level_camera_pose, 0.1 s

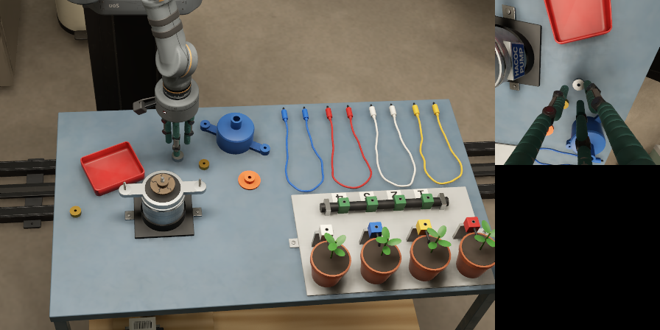R -62 1565 1184, 1 100 -1, -85 1 52, 36. Camera 1634, 6 81 58, 100 -7 0
R485891546501600499415501552036

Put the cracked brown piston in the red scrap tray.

R484880542500600500415501552036
